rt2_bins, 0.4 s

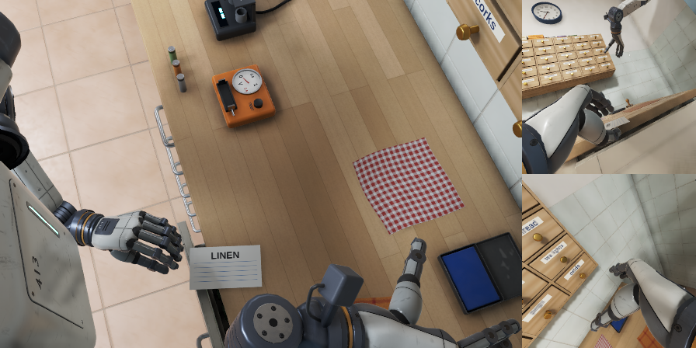R 506 -180 406, 83 41 -37, 43 -90 -4, 96, tips 15 -12 123, 21 106 124, 4 106 125, -13 107 122, -28 104 102. L 198 57 30, 66 -61 -44, -47 12 -87, 34, tips 15 -18 125, 21 -67 125, 4 -67 125, -12 -68 121, -27 -70 109. Camera 268 -234 981, 13 39 -91, 95 -32 0

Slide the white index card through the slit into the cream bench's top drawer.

0 128 128 128 128 128 128 0 128 128 128 128 128 128 128 128 128 128 128 128 128 128 128 138 123 110 120 106 125 200 128 123 127 128 131 127 128 130 127 128 128 128 128 128 128
